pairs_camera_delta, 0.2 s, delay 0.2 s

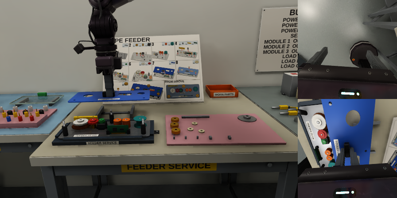R -128 -22 732, 4 95 31, 2 -31 95, 13. L -423 73 308, 4 95 31, 65 -26 71, 110. Base. Camera 307, -4 -95 -31

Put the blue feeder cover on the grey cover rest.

R: position x=+3 y=+34 z=+66 rotation rx=+0.3 ry=-0.1 rz=+0.2 grip=-13 | L: position x=+0 y=+0 z=+0 rotation rx=+0.0 ry=+0.0 rz=+0.1 | base forward=+0 left=+0 turn_left=+0.0
